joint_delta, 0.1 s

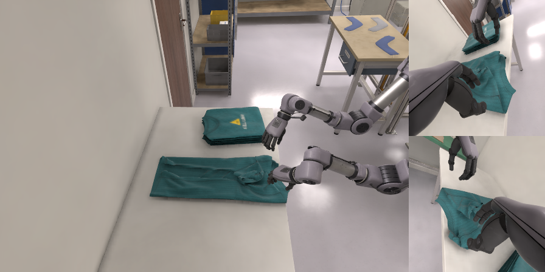R joints 28 -9 88 21 -88 -44, 589 -123 928, 2 3 -100, 63 77 4, 43, tips 15 20 124, 23 77 125, 5 80 125, -14 79 122, -35 79 109. L joints 26 -11 89 19 -88 -44, 581 111 923, 3 -3 -100, -63 78 -4, 42, tips 15 -21 124, 23 -77 125, 5 -79 125, -14 -78 122, -35 -79 109. Torso joints 504. Base. Camera 787 845 1868, 11 -73 -67, -99 -10 -6

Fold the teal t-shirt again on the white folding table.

R526505445518499452504t500495500i500501500m500499500r500499500l500500500 L514498455504511468492t500492499i500505500m500504500r500500500l500501500 B500500500
